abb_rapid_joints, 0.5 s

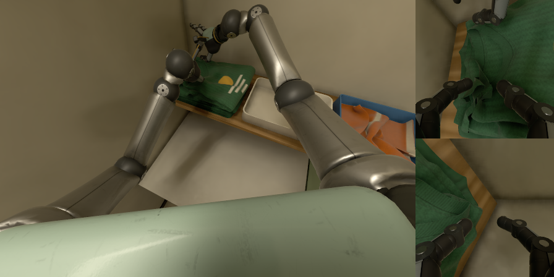R joints 69 11 -28 54 -63 -38 68, 837 -54 1278, 61 43 -66, 67 18 72, 31, tips 0 -25 145, 23 103 129, 0 24 147, -23 99 132. L joints 37 1 -33 104 -5 -88 87, 688 -5 1270, 77 -14 -63, -49 -76 -44, 30, tips 0 24 145, 23 -103 129, 0 -23 146, -23 -99 132. Torso joints 942. Base. Head -6 59. Camera 125 -8 1653, 51 -6 -86, -11 -99 0
T_ROB_R: MoveAbsJ [68.9,10.7,-28.2,53.5,-62.7,-38.3,68.1], vmax, fine, tool0;
T_ROB_R: g_MoveTo 30.9;
T_ROB_R: Set_thumb [0.0,-25.1,144.5];
T_ROB_R: Set_index [23.0,102.6,128.8];
T_ROB_R: Set_middle [0.0,23.5,146.8];
T_ROB_R: Set_ring [-23.0,98.9,132.5];
T_ROB_L: MoveAbsJ [37.2,1.3,-32.9,104.5,-4.8,-87.9,86.7], vmax, fine, tool0;
T_ROB_L: g_MoveTo 29.6;
T_ROB_L: Set_thumb [0.0,24.4,145.0];
T_ROB_L: Set_index [23.0,-103.1,128.7];
T_ROB_L: Set_middle [0.0,-22.9,146.5];
T_ROB_L: Set_ring [-23.0,-99.0,132.4];
Set_torso [942.1];
Set_base [0.0,0.0,0.0];
Set_head [-6.3,58.8];

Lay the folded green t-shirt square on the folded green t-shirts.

T_ROB_R: MoveAbsJ [63.9,9.4,-23.8,59.3,-58.9,-42.8,80.5], vmax, fine, tool0;
T_ROB_R: g_MoveTo 31.5;
T_ROB_R: Set_thumb [0.0,-25.5,144.6];
T_ROB_R: Set_index [23.0,102.7,128.7];
T_ROB_R: Set_middle [0.0,23.5,146.6];
T_ROB_R: Set_ring [-23.0,103.0,128.6];
T_ROB_L: MoveAbsJ [36.9,4.2,-35.7,105.6,-4.3,-84.4,87.6], vmax, fine, tool0;
T_ROB_L: g_MoveTo 29.7;
T_ROB_L: Set_thumb [0.0,24.4,144.2];
T_ROB_L: Set_index [23.0,-103.2,128.5];
T_ROB_L: Set_middle [0.0,-23.4,147.1];
T_ROB_L: Set_ring [-23.0,-102.7,128.8];
Set_base [0.1,0.0,0.0];
